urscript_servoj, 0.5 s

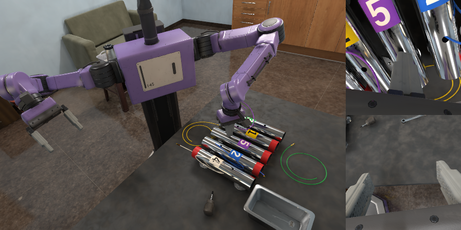R joints 100 111 109 123 93 86 -44, 410 -393 308, 58 40 -71, 57 -82 0, 94. L joints 115 48 61 117 76 90 31, 434 172 88, -4 1 -100, -9 -100 0, 0. Torso joints 694. Base. Camera 959 -167 737, -74 17 -65, 33 94 -13
servoj([1.7428, 1.9343, 1.9059, 2.1544, 1.6215, 1.5047, -0.7677]) # right
rq_move(0) # right
servoj([1.9997, 0.8397, 1.0615, 2.0357, 1.3257, 1.5639, 0.5401]) # left
rq_move(255) # left
set_torso([0.694])
set_base([0.000, 0.000, 0.0000])

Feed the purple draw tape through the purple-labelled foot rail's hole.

servoj([1.9922, 0.8662, 1.0517, 2.0693, 1.2557, 1.4985, 0.6146]) # left
set_base([0.000, 0.000, 0.0003])
